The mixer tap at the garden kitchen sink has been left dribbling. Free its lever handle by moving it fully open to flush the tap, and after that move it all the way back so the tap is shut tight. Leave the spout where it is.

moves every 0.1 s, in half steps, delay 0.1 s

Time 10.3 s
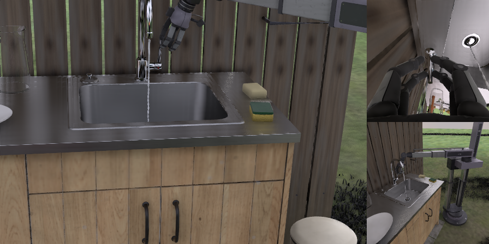C522 R490641787459590512519521404011t518486647i518514647m482514646r482489646e534586763

R496500524
R496500520r500498500
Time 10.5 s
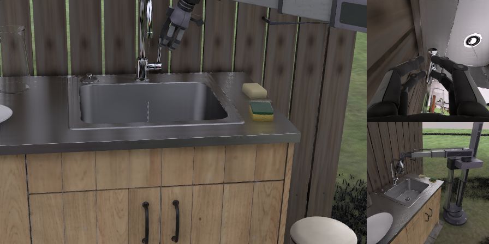C522 R489641788459590512518521404011t518486647i518514647m482512646r482487647e533586764

R496500518r500499500
R496502518
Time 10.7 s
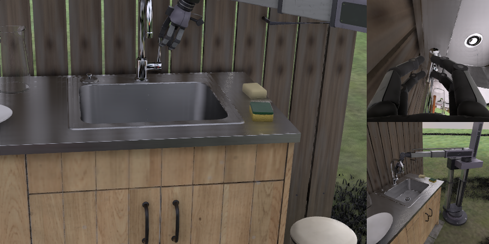C522 R489641789459590512519521404012t518486647i518514647m482514646r482486647e533586765

R496502516
hold
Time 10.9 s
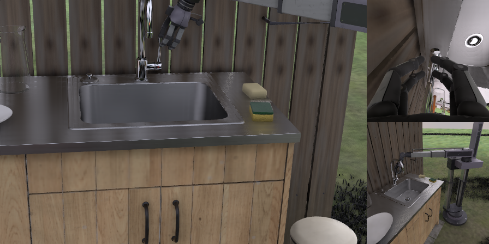C522 R489641790459590512519521404012t518486647i518514647m482517647r482486647e533586766

Rm500488497
R495502512500502498500m500487497
